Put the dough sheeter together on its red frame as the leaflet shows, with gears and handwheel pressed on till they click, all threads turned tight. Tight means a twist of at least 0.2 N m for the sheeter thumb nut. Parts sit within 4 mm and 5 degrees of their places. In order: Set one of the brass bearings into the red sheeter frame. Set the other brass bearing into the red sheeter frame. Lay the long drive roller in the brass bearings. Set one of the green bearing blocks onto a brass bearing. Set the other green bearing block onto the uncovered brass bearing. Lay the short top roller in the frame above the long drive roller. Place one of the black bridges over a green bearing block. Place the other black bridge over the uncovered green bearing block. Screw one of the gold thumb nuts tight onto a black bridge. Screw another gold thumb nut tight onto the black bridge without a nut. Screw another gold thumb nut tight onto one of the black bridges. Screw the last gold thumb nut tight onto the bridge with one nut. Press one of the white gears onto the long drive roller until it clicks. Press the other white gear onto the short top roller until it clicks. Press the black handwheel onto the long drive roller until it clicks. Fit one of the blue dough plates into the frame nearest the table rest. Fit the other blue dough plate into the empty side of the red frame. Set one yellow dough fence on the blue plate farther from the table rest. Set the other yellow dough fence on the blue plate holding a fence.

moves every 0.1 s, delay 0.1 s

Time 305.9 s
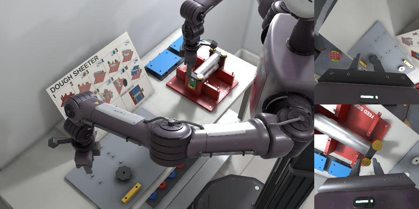C551 R528764513500600500511500401036e583671556 L439754392500600500498500600036e503665358

R501499500500447500500
R502500500500447500500
R501499499500447500500
R501499499500446500500e495496499
R501499499500446500500
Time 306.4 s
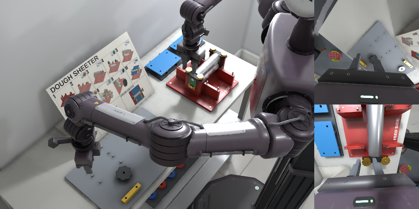C551 R528764513501600500590499456036e582671555 L439754392500600500498500600036e503665358

R501499499500447500500
R501499499500447500500
R501499500500447500500e496497499
R501500500500447500500
R501499499500447501500
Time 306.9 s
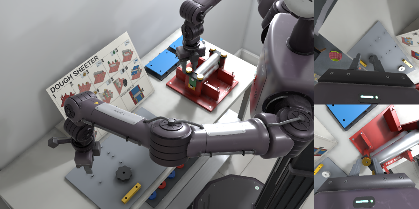C551 R528764513501600500585499553036e582670555 L439754392500600500498500600036e503665358

R501499499500447501500e497495499
R501499499500447500500
R501499499500447500500
R501500499500447500500
R501499499500447500500
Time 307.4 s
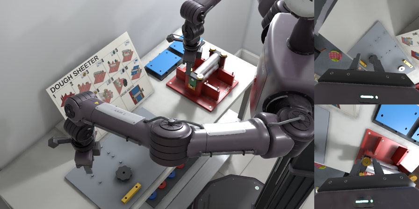C551 R528764513500600501501499600036e582669555 L439754392500600500498500600036e503665358

R501499499500446500500
R501499499500446500500e495496498
R501499499500447500500
R501499500500447500500
R501499500500451500500
